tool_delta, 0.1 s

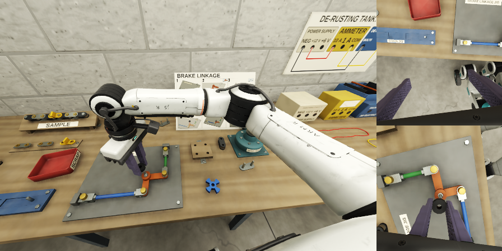R -167 394 239, 0 100 0, -27 0 -96, 29. L -442 199 61, 0 100 0, 96 0 29, 128. Base. Camera 1256, 0 65 76, 100 0 0

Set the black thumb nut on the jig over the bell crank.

R510501511500500480490 L500500500 B500500500
